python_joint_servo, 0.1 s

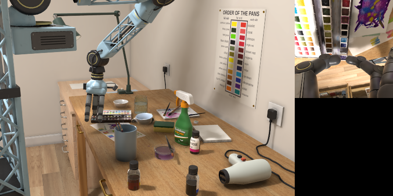R joints 12 82 44 127 70 -47 57, 391 228 46, -8 -1 -100, -50 -87 5, 11, tips 0 -20 158, 30 119 162, 0 15 160, -30 114 165. Torso joints 699. Base. Camera -241 -1180 566, 53 80 -27, 83 -55 1
arm.servo_j([0.216, 1.428, 0.760, 2.223, 1.230, -0.818, 0.999])
arm.gripper.move(0.011)
arm.move_thumb(0.000, -0.020, 0.158)
arm.move_index(0.030, 0.119, 0.162)
arm.move_middle(0.000, 0.015, 0.160)
arm.move_ring(-0.030, 0.114, 0.165)
torso.move(0.699)
base.move(0.000, 0.000, 0.000)

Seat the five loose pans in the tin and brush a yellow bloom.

arm.servo_j([0.217, 1.432, 0.749, 2.160, 1.375, -0.771, 0.841])
arm.gripper.move(0.000)
arm.move_thumb(0.000, -0.019, 0.157)
arm.move_index(0.030, 0.120, 0.162)
arm.move_middle(0.000, 0.013, 0.159)
arm.move_ring(-0.030, 0.115, 0.165)
